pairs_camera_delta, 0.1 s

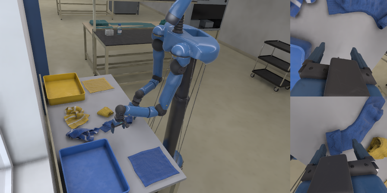R -139 177 1885, -41 87 27, -90 -34 -27, 86. L -210 252 1647, -16 70 69, 82 -30 50, 86. Base. Camera 2045, 11 -84 -54

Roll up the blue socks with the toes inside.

R: position x=-4 y=+10 z=+6 rotation rx=-0.4 ry=+0.0 rz=+0.1 grip=-5 | L: position x=+0 y=+0 z=+0 | base forward=+0 left=+0 turn_left=+0.0
